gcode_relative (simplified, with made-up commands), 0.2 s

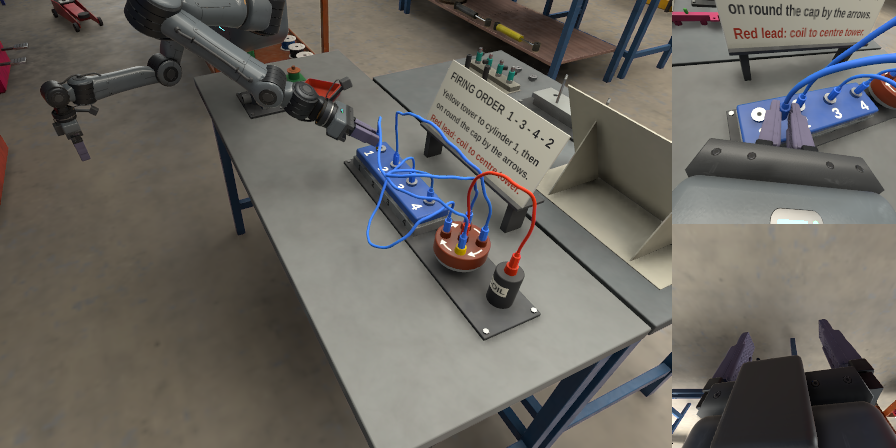R 577 -189 673, 0 0 -100, 0 -100 0, 94. L -36 643 927, -71 51 -49, 59 81 0, 14. Base. Camera 608 1390 1553, -42 -59 -69, -82 58 0

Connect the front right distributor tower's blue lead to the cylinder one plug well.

T2 G91 G1 X-6.8 Y-4.0 Z-2.1 A0.0 B0.0 C0.0 S0.1
